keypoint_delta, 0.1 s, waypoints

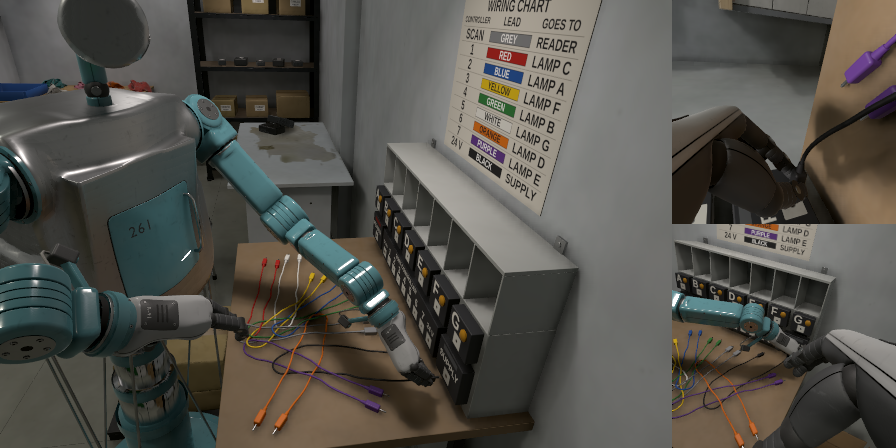R -180 397 430, -6 85 52, 97 -8 24, 96, tips 15 -12 123, 21 106 124, 4 106 125. L 197 631 587, 66 74 9, -15 0 99, 2, tips 17 -34 124, 17 -56 126, 7 -45 62. Base. Camera 692, 1 46 89, 100 -3 0

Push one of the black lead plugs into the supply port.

R500499500501500500501501498t500500500 L512500502500500496499500505t502484495i502516494m500500500 B500500500
